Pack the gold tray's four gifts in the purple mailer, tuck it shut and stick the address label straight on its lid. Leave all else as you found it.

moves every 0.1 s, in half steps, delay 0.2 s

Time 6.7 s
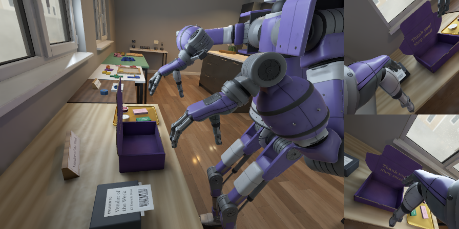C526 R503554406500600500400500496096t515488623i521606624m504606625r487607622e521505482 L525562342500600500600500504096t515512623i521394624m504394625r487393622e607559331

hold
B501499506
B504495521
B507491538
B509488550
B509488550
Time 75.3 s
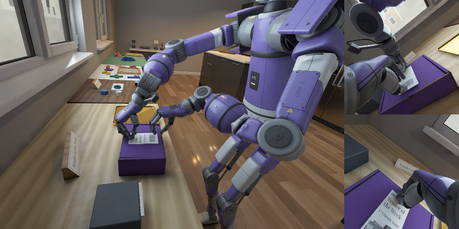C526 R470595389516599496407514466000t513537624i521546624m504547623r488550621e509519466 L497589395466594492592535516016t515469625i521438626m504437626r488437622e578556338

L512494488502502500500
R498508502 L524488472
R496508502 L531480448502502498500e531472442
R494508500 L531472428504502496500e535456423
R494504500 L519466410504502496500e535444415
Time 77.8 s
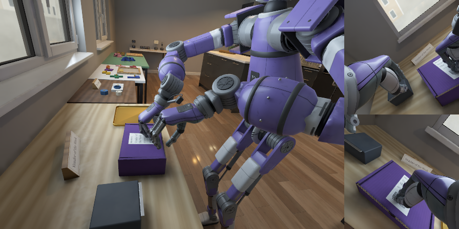C526 R493596392515599496407513467000t514539623i521548625m504548624r488551621e511522475 L504572351474597496595526515016t515469625i521438626m504437626r488437622e595525304

R522510506
hold
R508510502
hold
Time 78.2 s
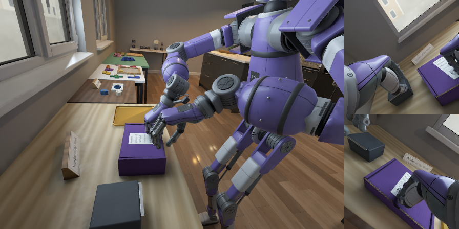C526 R497596393515599496407513467000t514539623i521548625m504548624r488551621e512523476 L504572351474597496595526515016t515469625i521437626m504437626r488437622e595525304

hold
R506498502t501501500i501506502m500503502r499503501e496492500
R506482504t500491501i502516503m499512502r499512501
R500460514500502500500t500480501i501527502m499523502r500522501
R496444528500504502500t500478500i500524499m500524500r501517500
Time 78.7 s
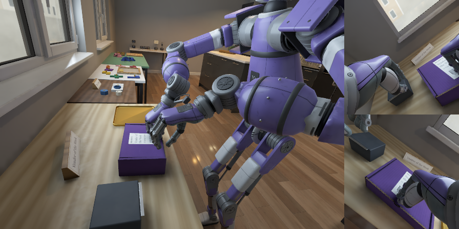C526 R498595393516599496407514467001t514537624i522553627m504553625r487555622e511522476 L504572351474597496595526515016t515469625i521437626m504437626r488437622e595525304

R495440556502506506500t501485500i499514498r501510499
R495444578504510508500t501494500i499507498r500507499e501462568
R493446590504512510500e507458576
R493446598504514512500e515460584
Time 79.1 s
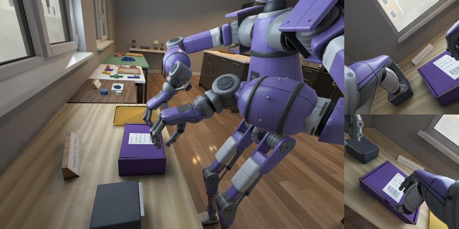C526 R497584402512599497405511470045t514516624i522576626m504576625r488573622e510517483 L504572351474597496595526515016t515469625i521438626m504437626r488437622e595525304

R493446598504514510500e523464582
R493448592506512510500e529466578
R495458572504510508500t500501500i499499500e527472560
R497476548502506504500e519480540
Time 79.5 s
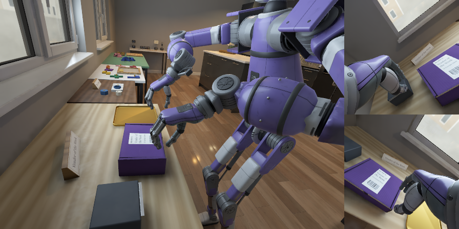C526 R495572423504600498402503480047t515516624i522578626m504577625r488577622e513509501 L504572351474597496595526515016t515469625i521438626m504437626r488437622e595525304

R498490526502504502500i500499500
hold
hold
hold
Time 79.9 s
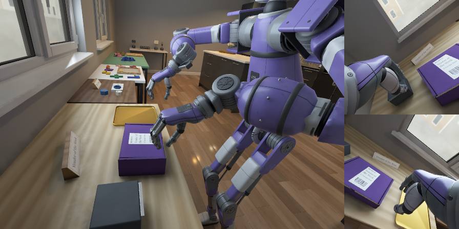C526 R494567432500600500401500485046t515517624i521577626m504577625r488577622e518504511 L504572351474597496595526515016t515469625i521438626m504437626r488437622e595525304

hold
hold
hold
hold
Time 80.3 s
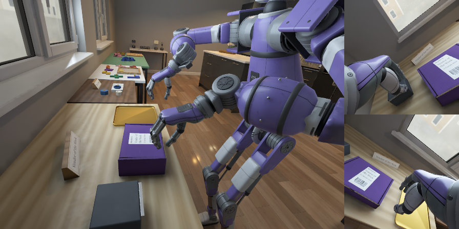C526 R494567432500600500401500485045t515517624i521577626m504577625r488577622e518504510 L504572351474597496595526515016t515469625i521438626m504437626r488437622e595525304

hold
hold
hold
hold
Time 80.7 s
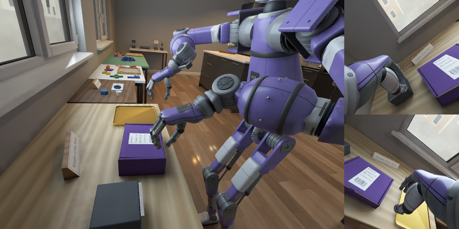C526 R494567432500600500401500485045t515517624i521577626m504577625r488577622e518504510 L504572351474597496595526515016t515469625i521438626m504437626r488437622e595525304

done
